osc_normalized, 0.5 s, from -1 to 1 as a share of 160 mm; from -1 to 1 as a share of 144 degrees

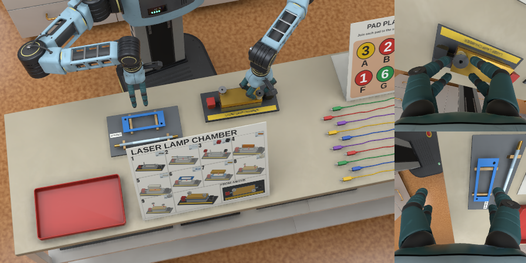R 348 -196 935, 1 0 -100, 98 -21 1, 112, tips 19 -66 131, 19 66 131, -19 66 131, -19 -66 131. L 486 176 894, 0 0 -100, 14 -99 0, 34, tips 19 25 131, 19 -25 131, -19 -25 131, -19 25 131. Base. Camera 1239 -310 2625, -36 13 -92, 36 93 -1

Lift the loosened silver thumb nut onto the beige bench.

[0.000, 0.000, 0.000, 0.000, 0.000, 0.000, -1.00, 0.000, 0.000, 0.000, 0.000, 0.000, 0.000, 0.000, 0.000, 0.000, 0.000, 0.000, 0.000, 0.001, 0.016, -0.002, 0.000, 0.000, -0.048, 0.40, 0.000, 0.000, 0.000, 0.000, 0.000, 0.000, 0.000, 0.000, 0.000, 0.000, 0.000, 0.000, 0.000, 0.000, 0.000]
